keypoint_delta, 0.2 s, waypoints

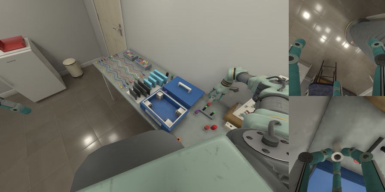R 557 614 479, 0 100 -1, -75 0 -66, 24, tips 0 -20 147, 18 10 147, -17 10 147. L -408 231 109, 0 100 0, 95 0 31, 142, tips 0 82 147, 71 -41 147, -71 -41 147. Base. Camera 682, 0 78 63, 100 0 0

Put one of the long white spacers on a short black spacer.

R500500500488501490513501512t500510496i488493494m511493494 L500500500500500501500500501 B500500500
